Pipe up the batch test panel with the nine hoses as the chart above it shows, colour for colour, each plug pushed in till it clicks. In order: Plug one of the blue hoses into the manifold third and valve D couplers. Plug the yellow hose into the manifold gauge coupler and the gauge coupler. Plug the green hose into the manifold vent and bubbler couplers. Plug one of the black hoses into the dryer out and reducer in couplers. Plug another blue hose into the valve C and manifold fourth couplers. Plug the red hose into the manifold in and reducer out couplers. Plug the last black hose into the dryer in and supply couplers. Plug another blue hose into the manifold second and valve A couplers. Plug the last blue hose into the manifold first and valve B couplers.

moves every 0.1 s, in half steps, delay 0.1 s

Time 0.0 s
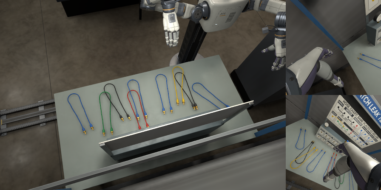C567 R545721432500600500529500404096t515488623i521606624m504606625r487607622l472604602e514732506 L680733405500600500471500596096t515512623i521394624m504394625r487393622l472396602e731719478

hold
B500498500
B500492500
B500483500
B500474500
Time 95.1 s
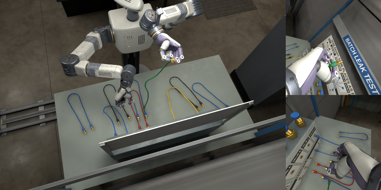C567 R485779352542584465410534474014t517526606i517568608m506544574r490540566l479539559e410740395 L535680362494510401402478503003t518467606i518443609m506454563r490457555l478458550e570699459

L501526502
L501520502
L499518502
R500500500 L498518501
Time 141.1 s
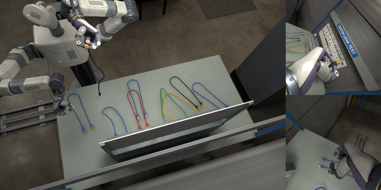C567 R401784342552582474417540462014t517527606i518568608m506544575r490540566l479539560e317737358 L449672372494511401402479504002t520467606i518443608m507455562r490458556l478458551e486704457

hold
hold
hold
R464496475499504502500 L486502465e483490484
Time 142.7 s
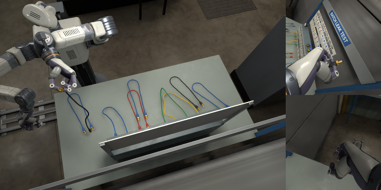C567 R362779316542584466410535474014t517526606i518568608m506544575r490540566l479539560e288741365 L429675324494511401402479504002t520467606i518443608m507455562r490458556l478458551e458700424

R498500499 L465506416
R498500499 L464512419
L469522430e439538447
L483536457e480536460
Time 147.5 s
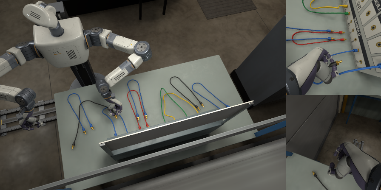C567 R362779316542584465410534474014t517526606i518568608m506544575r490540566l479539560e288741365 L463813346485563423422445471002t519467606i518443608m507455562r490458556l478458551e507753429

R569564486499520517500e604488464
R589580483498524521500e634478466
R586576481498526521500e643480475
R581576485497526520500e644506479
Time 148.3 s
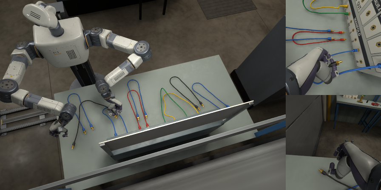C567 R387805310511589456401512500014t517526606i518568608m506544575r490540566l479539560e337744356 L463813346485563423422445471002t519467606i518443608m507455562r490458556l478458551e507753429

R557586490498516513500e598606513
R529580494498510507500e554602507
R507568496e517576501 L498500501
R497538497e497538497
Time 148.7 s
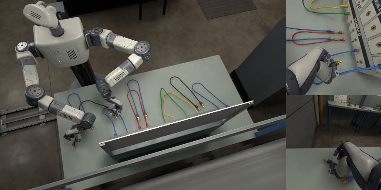C567 R402825307493589455401500515014t517526606i518568608m506544575r490540566l479539560e359765358 L464813346485563423422445471002t519467606i518443608m507455562r490458556l478458551e507753429

R498514501500498500500
R498498501
hold
hold
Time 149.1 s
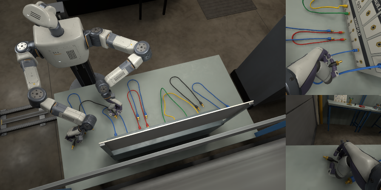C567 R401829307493589455401500514014t517526606i518568608m506544575r490540566l479539560e359770358 L463813346485563423422445471002t519467606i518443608m507455562r490458556l478458551e507753429

hold
R487524489500504500500e491528498
R474546482500508500500e487550498 Le500496500
R480550487e492552500
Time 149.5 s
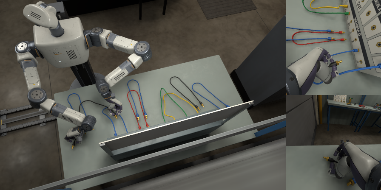C567 R399833306492589455401500516014t517526606i518568608m506544575r490540566l479539560e358771358 L463813347485563423422445471002t519467606i518443608m507455562r490458556l478458551e507754429

R492534494e501528502
R500520500e499516502
hold
hold
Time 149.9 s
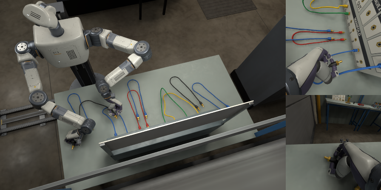C567 R397838304492589455402500518014t518527606i518568608m506544575r490540566l479539560e357779358 L463813347485562423422445471002t519467606i518443608m507455562r490458556l478458551e507753429

Rt499499501i499500500
R500504500t500504501i500495500
hold
hold
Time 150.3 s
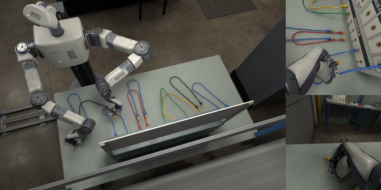C567 R397838305492589455402500518012t518528606i517566608m506544575r490540566l479539560e357779358 L463813346485562423422445471002t519467606i518443608m507455562r490458556l478458551e507753429

Rt499503500i500495500
Rt499498500
Rt499497500i501495500
Ri501495500
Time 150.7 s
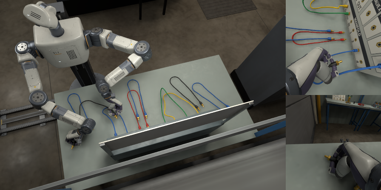C567 R397838305492589455402500518007t518529606i518560608m506544575r490540566l479539560e357779358 L463813346485563423422445471002t519467606i518443608m507455562r490458556l478458551e507753429

hold
Ri500495500
Rt500503499i500497498m500500499l500500499
Rt501513496i502490494m500500497r500500497l500500498
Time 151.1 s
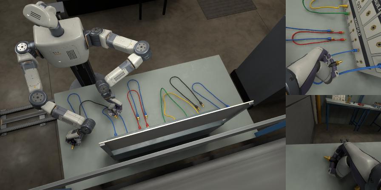C567 R397838305492589455402500518007t518528606i519556608m506544575r490540566l479539560e357779358 L463813346485563423422445471002t519467606i518443608m507455562r490458556l478458551e507753429

Rt502521491i504483488l500500497
Rt502523488i504481486m500500497r500500497
Ri504479486m500500497r500500497l501501497
Rt502521488m500500497r500500497
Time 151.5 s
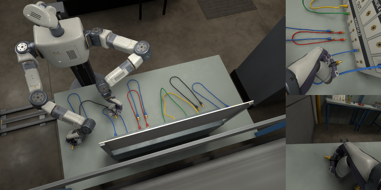C567 R398838305492589455402500518002t519532606i519556607m506544571r490540563l479539557e357779358 L463813346485563423422445471002t519467606i518443608m507455562r490458556l478458551e507753429

Rm500500497l501501498
Rm500500497r500500497l500500498
R500500500 L498496499502502499500
R501464502499500498500m500500497r500501497l500500498 L485470485501504498500
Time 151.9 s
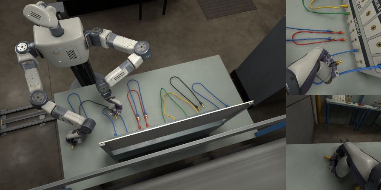C567 R398838305491589455402500518002t518533606i518557608m506544567r490540560l479540554e357779358 L463813346485563424422445471002t519467606i518443608m507455562r490458556l478458551e507753429

R501422502498498494500e480438487 L471438473503508495500
R498402507496490487500t502518489i505479486m500500497r500501498l500501498 L461420467502510493500
R499404517495482476500t501516490i504481487r500501498e437388483 L458416469502510493500
R500410521494478473500t501514492i504483489m500501498e424396489 L458416469504510493500
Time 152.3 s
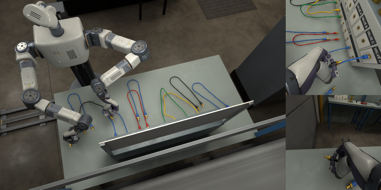C567 R398823306500588453401507513002t519533606i518557609m506544564r490541557l478541552e352769356 L457800341483564426418449475002t519467606i518443608m507455562r490458556l478458551e503747425

R500410521494478473500t501516490i504481487r500501499l500501499e423424493 L461418467504510493500
R502412520494478471500t502518489i505479485m500501499r500502499e422448496 L461420465502510493500
R501412518494478471500t502520487i506478483e425452501 L461420465502510493500
R501412518494476471500i505478483 L461420467502510493500
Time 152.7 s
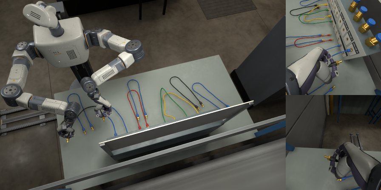C567 R399804310527583451404528496002t519533606i518557608m506545563r490543556l478542551e336751354 L449783334481567429414454479002t519467606i518443608m507455562r490458556l478458551e496738419

R501414518494476473500 L464426471502508493500
R503412518492478473500t501517490i504480486 L478454481501506496500
R503414516492478473500t500512493i503484490m500501499r499501499l500500499 L493482492
R505416517494478473500t500508496i502488493
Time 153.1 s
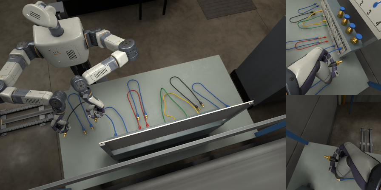C567 R400784314551572453414546478003t518533606i519557609m506545562r490543555l478542551e321743355 L442770329480569431411458484002t519467606i518443608m507455562r490458556l478458551e488731414

R505420517494478473500 L502500501
R501448510495486483500l501500500
R499480502m500499501r500499501l501500501
hold
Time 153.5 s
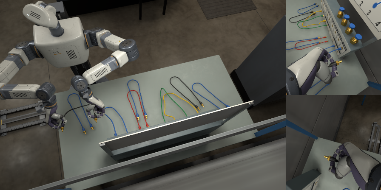C567 R401770317567561457426557466004t518533607i518557609m506546562r490544555l478542550e310741357 L442770329480569430411457484002t519467606i518443608m507455562r490458556l478458551e488731414

hold
hold
hold
B500502500
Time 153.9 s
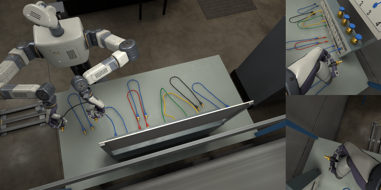C567 R402770317567561457426557466003t518533607i518557609m506545563r490543556l478542551e310740357 L443770329480569430411457484002t519467606i518443608m507455562r490458556l478458551e488731414

B500507500
B499515500
B499523500
L506500505501500502500 B500532500
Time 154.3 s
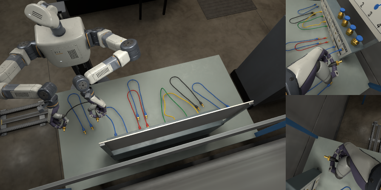C567 R405770318567561458426558466003t518533607i518557609m506545563r490543556l478542551e313741359 L446770330480569431411458484002t519467606i518443608m507455562r490458556l478458551e491731415

R505500503500500500500 B500539500
B500546500
B500552500
L502500499 B499558500
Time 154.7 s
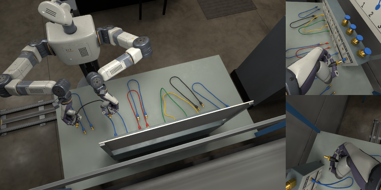C567 R423770323567561458426558466003t518533607i518557609m506545563r490543556l478542551e329741363 L464770335480569431411457483002t519467606i518443608m507455562r490458556l478458551e506731420

B499561500
B500565500
B500568500
B500569500
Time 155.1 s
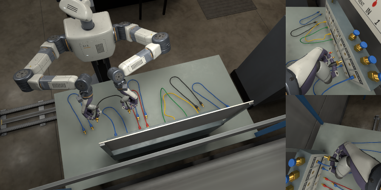C567 R450770332567561457426558466003t518533607i518557609m506545563r490543556l478542551e355741371 L491770343479569431411457484002t519467606i518443608m507455562r490458556l478458551e532731428

B499570500
B499569500
B500566500
B500564500
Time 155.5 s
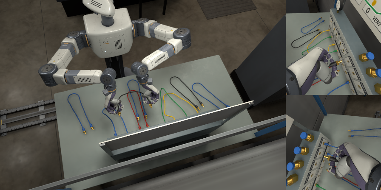C567 R480770340567561457426557466003t518533607i518557609m506545563r490543556l478542551e384741379 L520770352479569431411457484002t519467606i518443608m507455562r490458556l478458551e562731436

B500561500
B499555500
B499549500
B500543500
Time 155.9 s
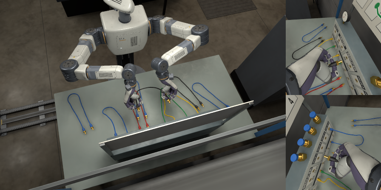C567 R505770347567561457426557466003t518533607i518557609m506545563r490543556l478542551e410741387 L545770359479569431411457484002t519467606i518443608m507455562r490458556l478458551e587731444

R495500497 B500536500
B500527500
B500519500
B500511500
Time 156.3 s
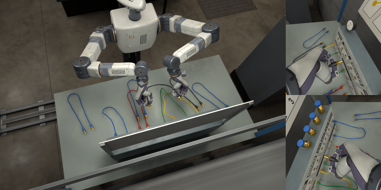C567 R519770351567561457426557466003t518533607i518557609m506545563r490543556l478542551e425741391 L560770363479569431411457484002t519467606i518443608m507455562r490458556l478458551e603731448

hold
hold
hold
L500500500
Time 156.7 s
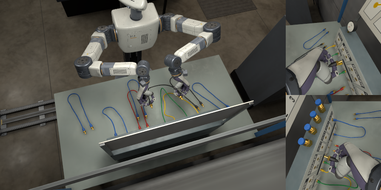C567 R519770352567561457426558466003t518533607i518557609m506545563r490543556l478542551e428741392 L560770364479569431411457484002t519467606i518443608m507455562r490458556l478458551e606731449

hold
hold
hold
hold
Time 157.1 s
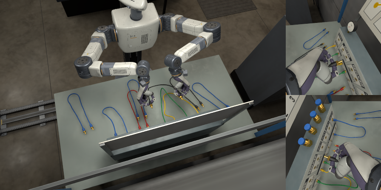C567 R520770352567561458426558466003t518533607i518557609m506545563r490543556l478542551e428741392 L561770364479569431411457484002t519467606i518443608m507455562r490458556l478458551e606731449

hold
R506526492509498489500 L508534485515502502500
R510552485519496478500 L519568472530502504500
R512568476523496472500t501510494i503486491 L522584460537504504500
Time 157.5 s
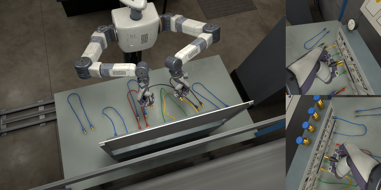C567 R521774351570559461429563468003t518533607i518557609m506545563r490543556l478542551e427742392 L562775362478574436412457481002t519467606i518443608m507455562r490458556l478458551e605732448

R512566476523496472500 L519582459537504504500
R511564482523496472500t501512493i503484490 L520580461536504502500
R510562485523496472500t501514492i504483488 L521572463532502503500
R510556485520496475500t501516491i504481487 L517550460519502501500
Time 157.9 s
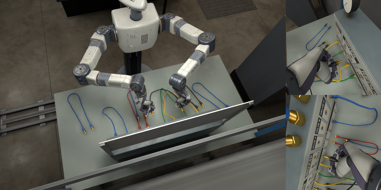C567 R524788347582549472445581479003t518533606i519557609m506545563r490543556l478542551e423755389 L566793354475588459412462472002t519467606i518443608m507455562r490458556l478458551e600741438

R508548485517498480500t502518489i504479485 L515528458506500500500
R506526492509498489500t502518490 L509510474
R502508499t502513493i504483489m500501499r500501499l500500499
Rt501508496i502487493 L501496502
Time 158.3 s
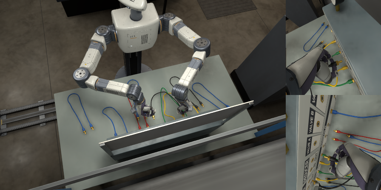C567 R526796345588542478455588487003t518533606i519557608m506545563r490543556l478542551e420764389 L569799348474590464412463470002t519467606i518443608m507455562r490458556l478458551e594746432

R501498502500500500500i503488493
hold
Ri501487492m500499501l501500501
hold
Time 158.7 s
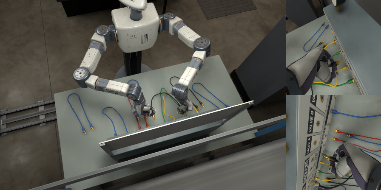C567 R526795345588542478455588487004t518533607i518557609m506546562r490544555l478542550e420765389 L569799348474590464412463470002t519467606i518443608m507455562r490458556l478458551e594746432

hold
hold
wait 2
L498500499
hold
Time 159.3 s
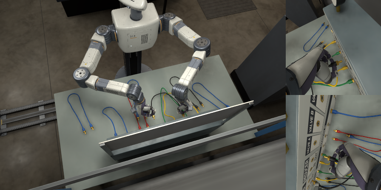C567 R526795345588542478455588487003t518533607i519557609m506545563r490544555l478542551e420765389 L569798348474589464412463470002t519467606i518443608m507455562r490458556l478458551e594746432

hold
hold
L501502498496500499500
L503502495486498496500
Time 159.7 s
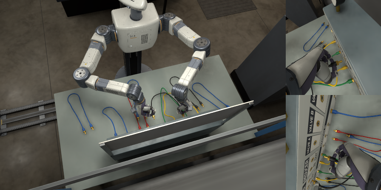C567 R526795345588542478455588487003t518533607i519557609m506545563r490544555l478542551e420765389 L568798348474589463412463471002t519467606i518443608m507455562r490458556l478458551e594746432

L503504495481496493500
L503502495479496493500
L504502493484496494500
L503500489
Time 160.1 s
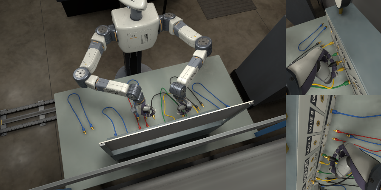C567 R526795345588542478455588487003t518533607i519557609m506545563r490544555l478542551e420765389 L569799346479585451411463473002t519467606i518443608m507455562r490458556l478458551e596746434

L503500489
L503500489498500501500
L503500489
L504500491
